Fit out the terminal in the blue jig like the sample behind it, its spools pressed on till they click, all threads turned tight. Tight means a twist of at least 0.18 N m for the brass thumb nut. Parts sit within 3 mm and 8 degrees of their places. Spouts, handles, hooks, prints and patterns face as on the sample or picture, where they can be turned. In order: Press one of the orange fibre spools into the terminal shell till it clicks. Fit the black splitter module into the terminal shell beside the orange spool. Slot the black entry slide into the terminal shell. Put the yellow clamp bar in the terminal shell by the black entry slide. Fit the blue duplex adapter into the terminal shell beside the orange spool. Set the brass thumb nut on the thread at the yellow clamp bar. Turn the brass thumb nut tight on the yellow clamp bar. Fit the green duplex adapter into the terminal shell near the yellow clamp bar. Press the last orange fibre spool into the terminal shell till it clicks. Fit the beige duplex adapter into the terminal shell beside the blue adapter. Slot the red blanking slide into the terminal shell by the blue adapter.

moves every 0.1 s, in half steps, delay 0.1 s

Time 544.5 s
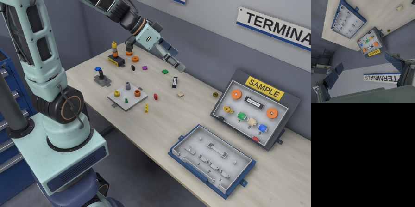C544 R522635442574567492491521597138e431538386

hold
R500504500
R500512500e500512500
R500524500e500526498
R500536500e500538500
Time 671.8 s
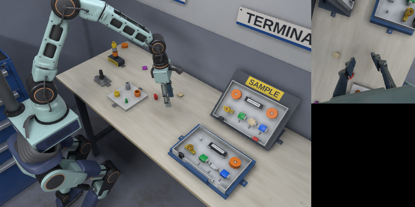C544 R514705472519598495482498402060e425592468

R456500597502476502500
R456500597502476502500
R457500599502476502500
R457500599502478502500
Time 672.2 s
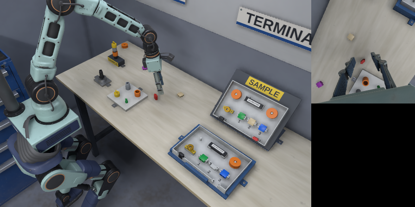C544 R504705494519598499500499400060e419590472

R455500601502476502500
R456500597502476502500
R456500595504478501500
R456500597504478499500
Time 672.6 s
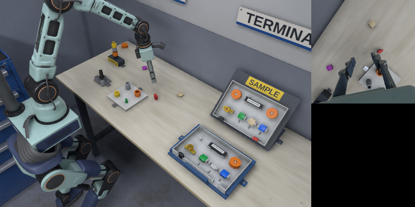C544 R494704516518598504518500402060e416590476

R457500599502476500500
R457500601502476500500
R457502601504476499500
R455500599504476499500
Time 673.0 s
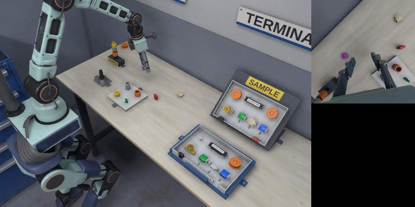C544 R485705537517598508535502406060e414591482

R455500599504476497500
R457500599504476497500
R457500599504476497500
R456500597504478497500
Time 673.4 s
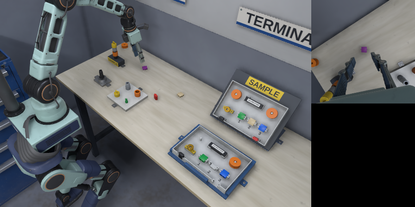C544 R475704559517598513551503414060e413594489

R455500599504476497500
R456500597504476497500
R457500599504476497500
R455500601503476495500
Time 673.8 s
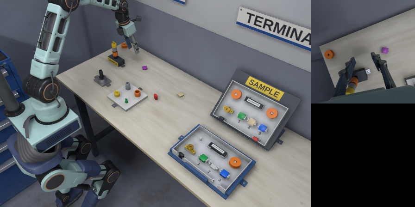C544 R465704581516597518566503425060e413599498

R456500597503478495500
R455500599503478495500
R457502599503478495500
R458508597503478495500
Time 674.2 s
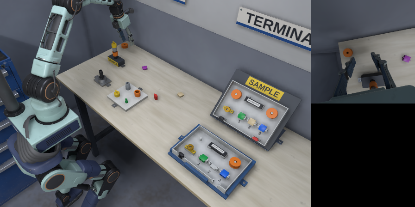C544 R455704603516596522578501437060e412608509

R467520575503480495500
R473530556505484495500
R489530528504490497500
R497522509
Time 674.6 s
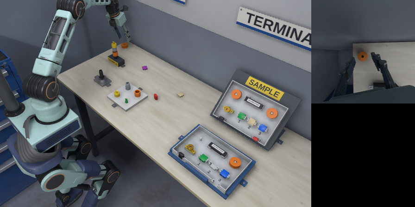C544 R448709618516595525586500449060e411618519

R502512502
R500504500
hold
hold
hold
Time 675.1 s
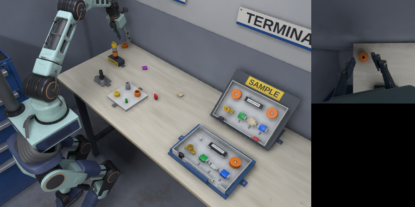C544 R448712618515595526586500449060e411619520

R498516500
R498530498
R498538498
R500534500502500500500
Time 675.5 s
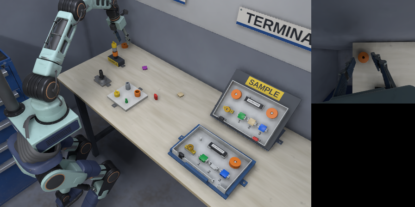C544 R448716618515595526586500449060e411620521

R500526500
R500514500
R500506500
hold
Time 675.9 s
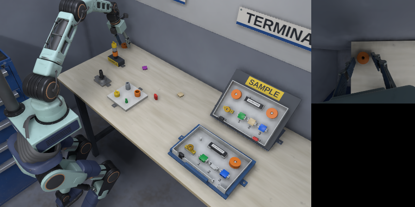C544 R448721618515595527586500449060e412622522

hold
R500500500500500500460
R500500500500500500460
R500500500500500500460
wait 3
R500500500500500500460
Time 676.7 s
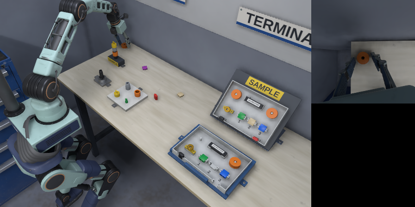C544 R448721618515595527586500449056e412622522

R500500500500500500460
R500500500500500500490
R500500500500500500490
R500500500500500500490
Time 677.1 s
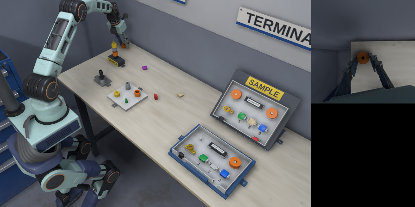C544 R448721618515595527586500449042e412622522

hold
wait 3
R500484500
R502464498500502500500
R508438486498508500500
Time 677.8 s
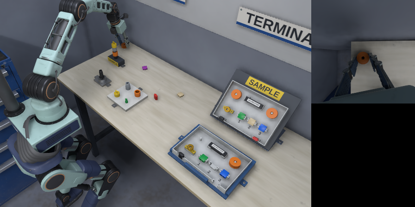C544 R448720618516595527586500449042e412621521

R515424469498514502500
R528434442498516502500
R542462415496518503500
R550486404497518505500
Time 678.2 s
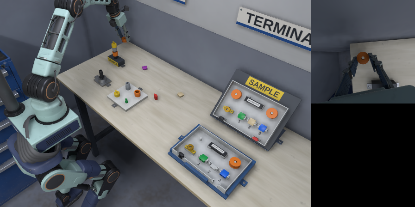C544 R451706611517595525581501442042e410613515

R551496399496518503500
R551500399496518503500
R549500400498520502500
R551500399498520502500
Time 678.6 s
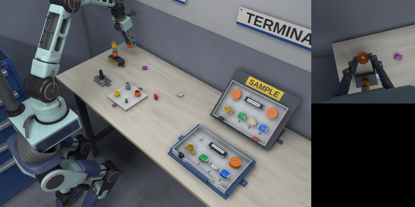C544 R462704590518596521573501431042e412603503

R549500400496518501500
R549500400496518501500
R550500402498518502500
R552500401498520502500
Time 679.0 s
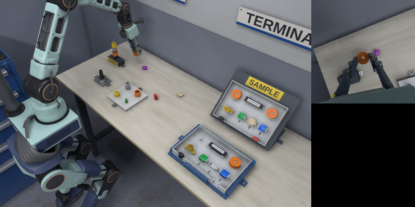C544 R473704568520596517562501422042e413596492

R551500399496520501500
R549500400496518501500
R549500400498518500500
R551500399498520500500
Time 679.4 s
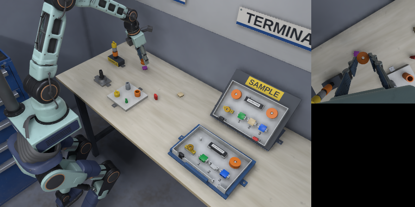C544 R484704546521597513550501414042e414592484

R550500402498518500500
R550500402498518500500
R551500399498520498500
R551500399498520498500
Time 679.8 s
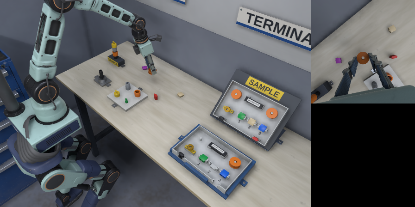C544 R495704524522597510538501407042e416590477

R550500402498518498500
R551500399500518498500
R549500400500518498500
R549500400498520498500
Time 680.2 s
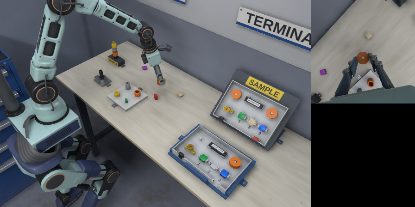C544 R507704502524597506524500403042e419590472

R550500402498520498500
R550500402500518498500
R549500400500518498500
R552498401500518498500
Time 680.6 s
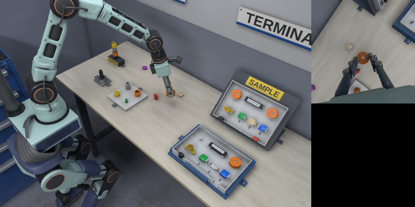C544 R518704480526597502510499400042e425592467

R551500399499518496500
R551500399499518496500
R550500402499520496500
R550500402499520496500
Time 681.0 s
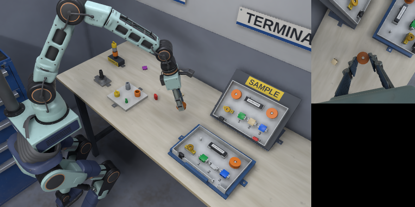C544 R529704458527596498496499400042e432595462

R549500400499518496500
R549502400499518496500
R547508408499518496500
R538524426499514496500
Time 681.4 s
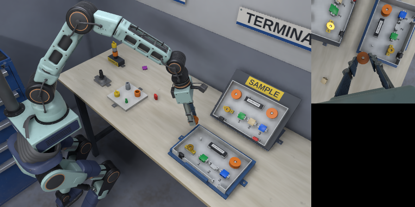C544 R540704436528596494482500402042e441601456

R527536446499512496500
R514536473
R503528493
R500514502
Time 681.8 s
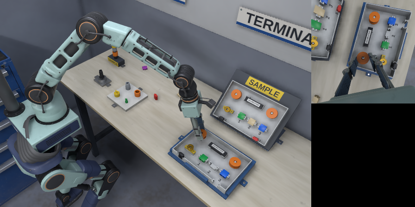C544 R546711424529595492473500404042e448607452

hold
hold
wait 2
R500504500
R500508502
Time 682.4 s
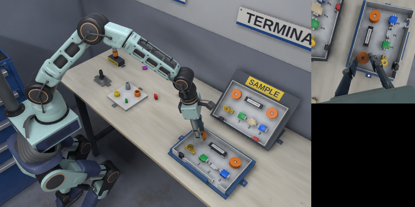C544 R546712424530595491473500404042e449607452

R502510502
R502510500
R502510500
R500510500
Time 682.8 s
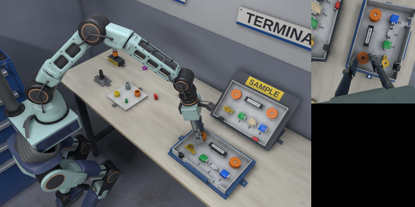C544 R546714424530595491473500404042e450608452

R498512500
R498512500
R500512500
R500510500
